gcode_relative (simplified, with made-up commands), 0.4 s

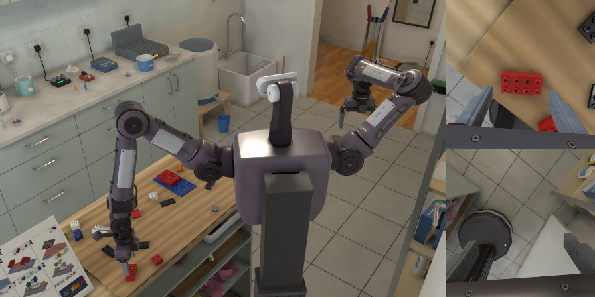R 421 -380 335, 0 0 -100, 0 -100 0, 110. L -20 523 71, 0 0 -100, 100 -7 0, 72. Base. Camera -1078 221 1270, 82 -3 -56, -5 -100 -2

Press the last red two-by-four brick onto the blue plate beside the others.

T2 G91 G1 X0.5 Y0.2 Z-2.8
